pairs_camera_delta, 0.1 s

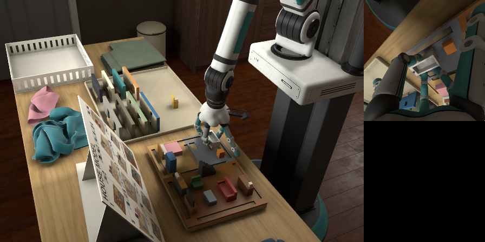R 103 53 1279, -3 73 68, -92 24 -30, 33, tips 0 -22 149, 112 -36 130, 15 21 147, -15 21 147, -111 -36 131. Base. Camera 867, 3 -80 -60

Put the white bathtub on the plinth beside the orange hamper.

position x=-1 y=+0 z=+2 grip=-15 thumb thumb_x=+0 thumb_y=+3 thumb_z=-1 index index_x=+2 index_y=-1 index_z=-2 middle middle_x=-1 middle_y=-2 middle_z=-1 ring ring_x=+0 ring_y=-1 ring_z=-1 little little_x=-2 little_y=+0 little_z=-2 | base forward=+0 left=+0 turn_left=+0.0
